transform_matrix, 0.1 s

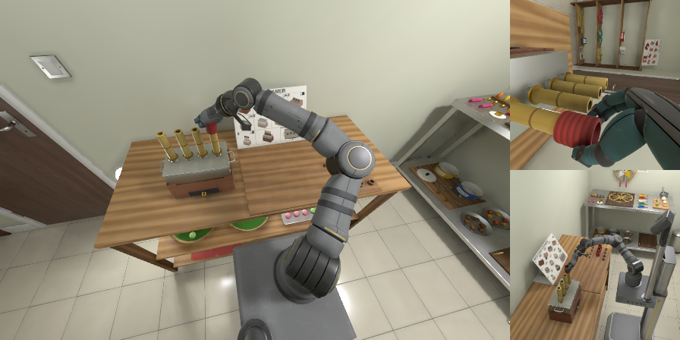R 546 198 337, 67 11 -73, -14 99 2, 37, tips 13 13 105, 20 63 105, 5 62 105. Base. Camera 14 143 710, 61 -13 -79, -20 -98 0
matrix: -0.729 -0.140 0.670 0.546 -0.092 0.990 0.106 0.198 -0.678 0.016 -0.735 0.337; gripper: 0.037; thumb: 0.013 0.013 0.105; index: 0.020 0.063 0.105; middle: 0.005 0.062 0.105
base: 0.000 0.000 0.000

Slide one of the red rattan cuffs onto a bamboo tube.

matrix: -0.731 -0.140 0.668 0.546 -0.092 0.990 0.107 0.198 -0.676 0.017 -0.736 0.334; gripper: 0.022; thumb: 0.013 0.019 0.104; index: 0.020 0.059 0.105; middle: 0.005 0.059 0.104
